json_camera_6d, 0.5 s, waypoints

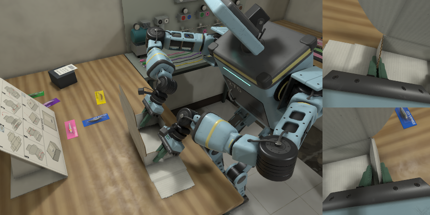R -90 66 1016, -55 78 31, -40 -57 72, 25. L -21 199 866, -59 76 28, -41 -58 71, 3. Base. Camera 1550, -1 -77 -63
{"right": {"position": [-0.090, 0.066, 1.016], "rotation": [-0.735, -0.266, -0.623, -0.401, -0.571, 0.717], "gripper": 0.025}, "left": {"position": [-0.021, 0.199, 0.866], "rotation": [-0.698, -0.306, -0.647, -0.406, -0.576, 0.709], "gripper": 0.003}, "base": [0.000, 0.000, 0.000]}

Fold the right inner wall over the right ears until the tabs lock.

{"right": {"position": [-0.097, 0.064, 1.023], "rotation": [-0.733, -0.269, -0.625, -0.395, -0.579, 0.713], "gripper": 0.010}, "left": {"position": [-0.022, 0.206, 0.870], "rotation": [-0.699, -0.308, -0.645, -0.405, -0.574, 0.712], "gripper": 0.000}, "base": [0.000, 0.000, 0.000]}
